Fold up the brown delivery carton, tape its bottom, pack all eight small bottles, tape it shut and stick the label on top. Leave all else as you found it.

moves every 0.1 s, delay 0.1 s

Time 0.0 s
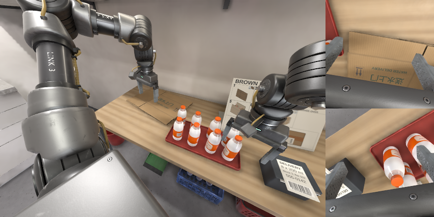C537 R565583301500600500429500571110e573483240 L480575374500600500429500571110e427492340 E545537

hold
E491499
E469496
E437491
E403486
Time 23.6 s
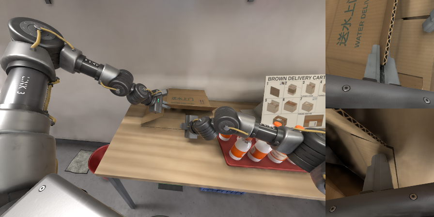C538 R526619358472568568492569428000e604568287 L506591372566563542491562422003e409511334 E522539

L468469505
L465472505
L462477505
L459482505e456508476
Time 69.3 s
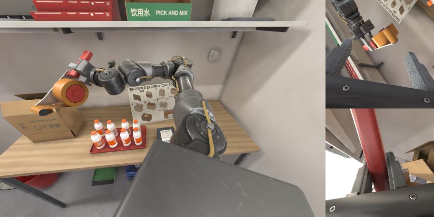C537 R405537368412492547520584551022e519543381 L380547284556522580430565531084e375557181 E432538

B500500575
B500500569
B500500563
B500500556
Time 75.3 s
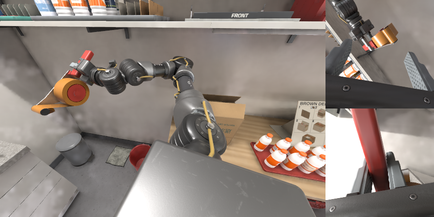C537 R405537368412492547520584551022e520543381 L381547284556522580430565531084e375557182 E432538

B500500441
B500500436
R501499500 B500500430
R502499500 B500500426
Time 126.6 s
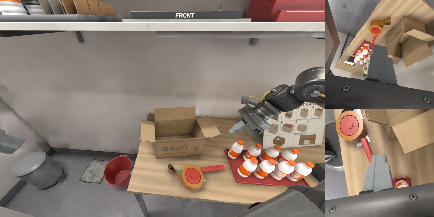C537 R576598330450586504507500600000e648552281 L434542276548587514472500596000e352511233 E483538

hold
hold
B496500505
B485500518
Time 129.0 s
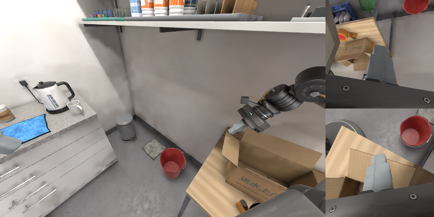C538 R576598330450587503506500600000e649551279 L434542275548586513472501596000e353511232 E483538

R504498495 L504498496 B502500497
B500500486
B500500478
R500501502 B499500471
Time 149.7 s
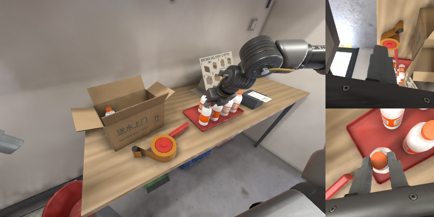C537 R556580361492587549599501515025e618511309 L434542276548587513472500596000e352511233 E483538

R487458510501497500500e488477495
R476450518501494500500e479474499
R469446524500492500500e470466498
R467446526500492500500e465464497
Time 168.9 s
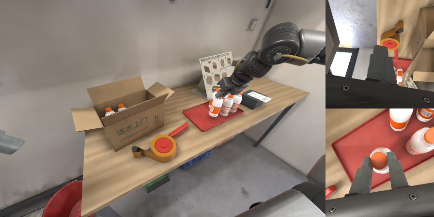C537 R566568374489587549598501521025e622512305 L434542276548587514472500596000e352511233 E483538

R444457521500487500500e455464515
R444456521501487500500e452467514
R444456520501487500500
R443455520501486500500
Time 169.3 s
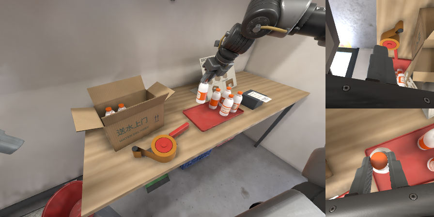C537 R544550382480587546592500539025e603498311 L434542276548587513472500596000e352511233 E483538

R442455520501486500500
R440457517501487500500
R438460510501489500500
R437471492501492500500
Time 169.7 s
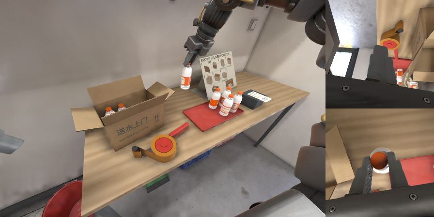C537 R523535389473587542585500553025e578489315 L434542276548587513472500596000e352511233 E483538

R437483475501495500500
R439492462e471487492
R442497457e472488491
R442500455e470490491
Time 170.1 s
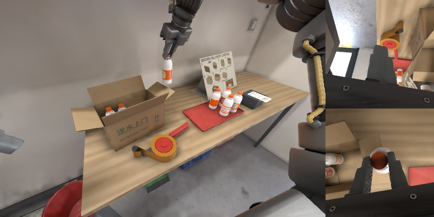C537 R498529379471587541581500558025e564484312 L434542276548587513472500596000e352511233 E483538

R443501457e467492491
R445501458e465493490
R448502460e463494489
R449502460e461496487
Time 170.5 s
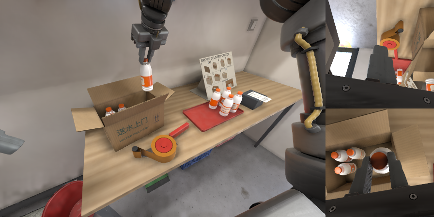C537 R475530362471587541581500558025e550481309 L434542276548587513472500596000e352511233 E483538

R451504462e462498487
R462516470e472503495
R475527480e483508504
R489522491e493508506
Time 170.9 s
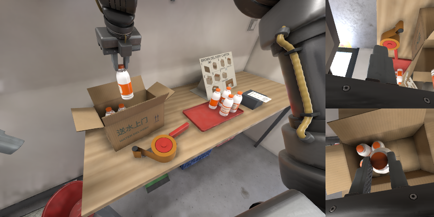C537 R458535349471587541581500558025e538482307 L434542276548587514472500596000e353511234 E483538

R497509498e499504503
Re501500500
hold
hold
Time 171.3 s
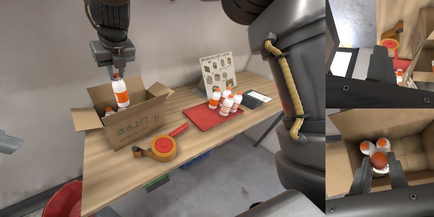C537 R455539347471587541581500559025e536483307 L434542276548587513472500596000e352511233 E483538

R500516500
R501533500
R501544500
R501545500
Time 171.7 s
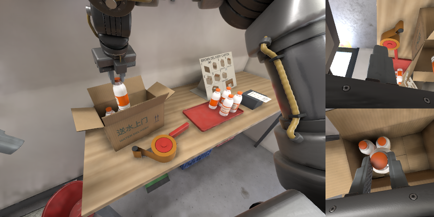C537 R456549347471586541581500558025e537487312 L434542276548587513472500596000e352511233 E483538

R500547499
R500549499
R500551499e495523517
R500549500e494522515
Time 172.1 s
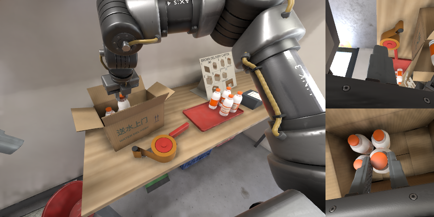C537 R455567347471586541581500558025e535496320 L434542276548587514472500596000e352511233 E483538

R501538500
R500525499500500500522
R500512499
hold
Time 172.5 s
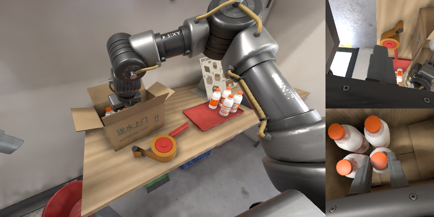C537 R455580347471586541581500558036e533502324 L434542276548587513472500596000e352511233 E483538

hold
hold
hold
R501481500500500500509
R503461501
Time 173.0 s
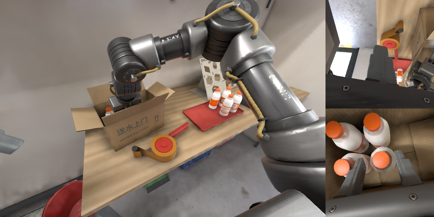C537 R455579347471587541581500558047e534501323 L434542276548587513472500596000e352511233 E483538

R511447507
R521447515
R538461528e541484497
R552481538e551495505
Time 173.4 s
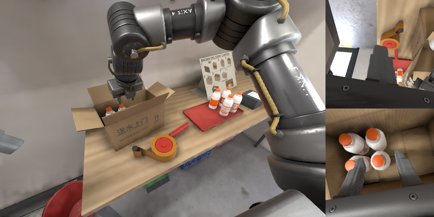C537 R461561351471586541581500559056e545492320 L434542276548587514472500596000e352511234 E483538

R560495544e556505510
R562499546e556510510
R562500545e553512507
R562501544e549513504
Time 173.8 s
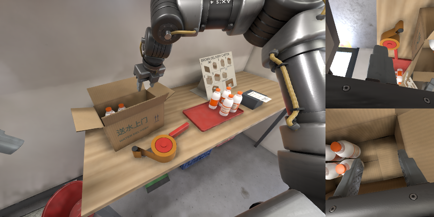C537 R488558371470586541581500559056e567496323 L434542276548587514472500596000e352511233 E483538

R563502541500502500500e546513501
R566503538501504500500e546513499
R570506531502507501500e548513495
R573509524503510501500
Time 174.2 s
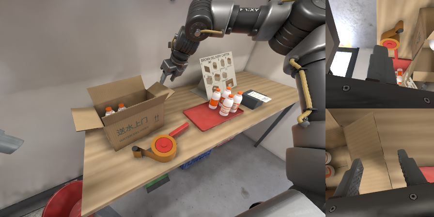C537 R511559384471586542583500556056e586501322 L434542276548587514472500596000e352511233 E483538

R574510519503513501500
R574511516503514501500
R573512514503514501500
R572512514504514501500e542518484
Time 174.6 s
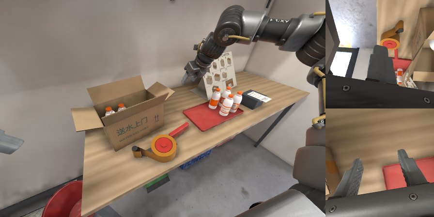C537 R540563392478584550591500541056e605508317 L434542276548587514472500596000e352511233 E483538

R570511514503514501500e537517483
R567511513503513501500e533518484
R566511512503513501500e530520485
R562510512503512501500e527521487
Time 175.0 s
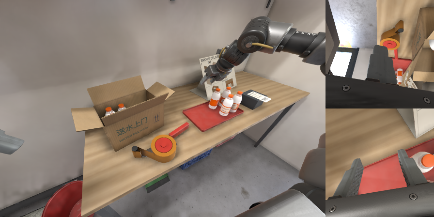C537 R568568397486581557597500523056e619516311 L434542276548587513472500596000e352511233 E483538

R540506507502508500500e516515492
R516503503
R501500500
hold
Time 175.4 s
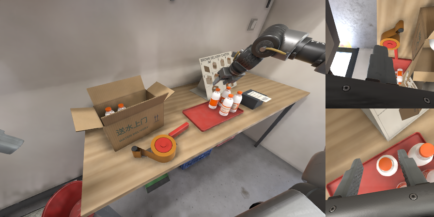C537 R582570399491580560599500514056e623520309 L434541276548587513472500596000e352511233 E483538

hold
hold
R503512499
R504524498
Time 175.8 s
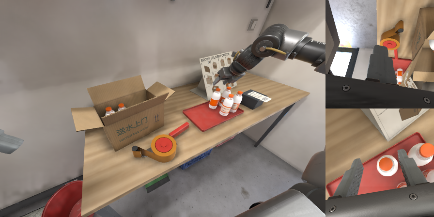C537 R582570399491580560599500514056e623520309 L434541276548587513472500596000e352511233 E483538

R504530498
R502524499500500501460e507519502
R501515499500500500460
R500505499500500500460
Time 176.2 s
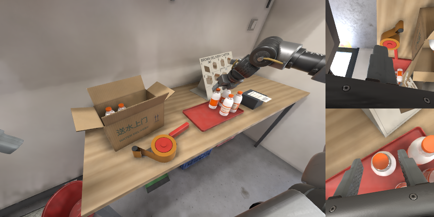C537 R583581399491580559599501514056e626527309 L434542276548587513472500596000e352511233 E483538

R499500500500500500460
R499499500500500500461
R500500500
R500497500
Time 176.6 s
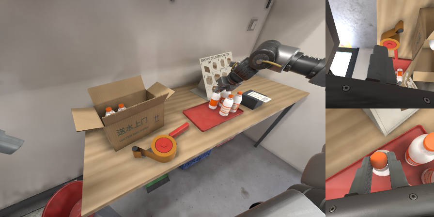C537 R583582399491580559599500514025e626527309 L434542276548587513472500596000e352511233 E483538

R499485500
R494469500501499500500
R477456499501497500500
R460451499500495500500
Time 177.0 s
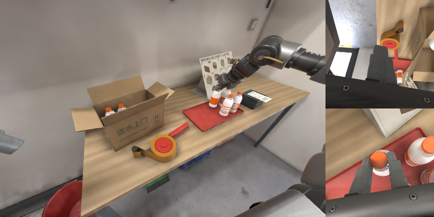C537 R582574399491580560599500515025e624523310 L434542276548587513472500596000e352511233 E483538

R448449499500493500500
R446451500500492500500e465465510
R447451499501492500500e462464508
R447451499501493500500e459462504
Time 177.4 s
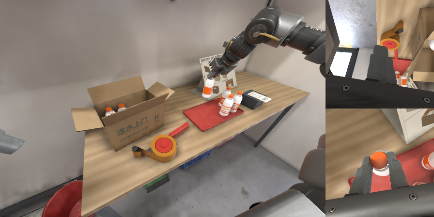C537 R562555399485580558597500525025e610509314 L434542276548587513472500596000e352511233 E483538

R447451499500493500500e456461501
R445453499500492500500e454465501
R440459499501489500500e453473503
R436468498501486500500e453481505
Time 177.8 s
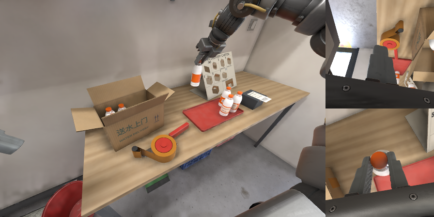C537 R537534398477580555593500537025e591495316 L434542276548587513472500596000e352511233 E483538

R433481496501483500500e456489507
R430492491501483500500e460494507
R432498481501488500500e466495504
R433498471500493501500e468493501
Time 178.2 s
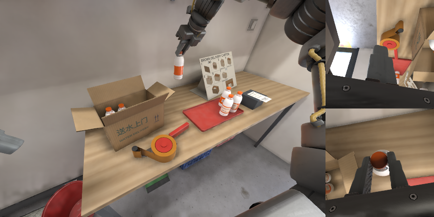C537 R509529395466580550583500556025e575491318 L434542276548587513472501596000e352511233 E483538

R436498463500497500500e468491498
R438499461e465491496
R438501461e461491494
R439502463e458493492
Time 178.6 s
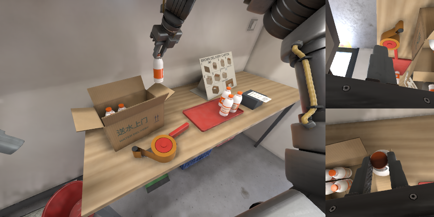C537 R487529382465580549581500558025e560488317 L434542276548587513472500596000e352511233 E483538

R442503467e457495491
R446506470e458498491
R458517477
R473527485
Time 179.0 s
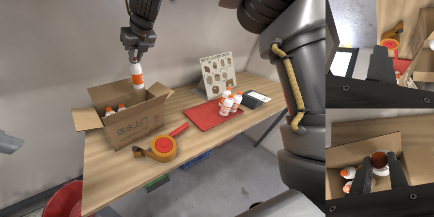C537 R464531370465580549581500558025e544487314 L434542276548587513472500596000e352511233 E483538

R488522493
R497510498500499501500
hold
hold
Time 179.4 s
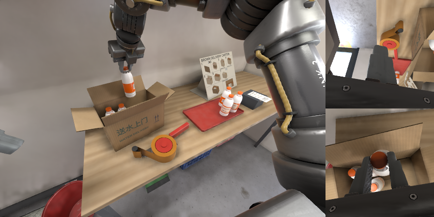C537 R459539367464580549581500558025e542489316 L434542276548587513472500596000e352511233 E483538

hold
R500516500
R500533500
R500544500
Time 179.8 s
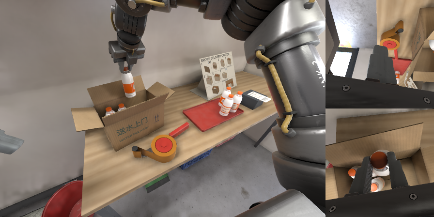C537 R459543367464579549581500559025e543492319 L434542276548587514472500596000e352511233 E483538

R500545500
R500548500
R500549499e499522516
R500550499e498523515
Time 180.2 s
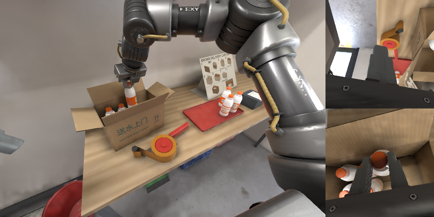C537 R458564367464579549581500559025e543501326 L434542276548587514472500596000e352511233 E483538

R501548500e497523514
R501539500
R501526499499500500522
R501512499
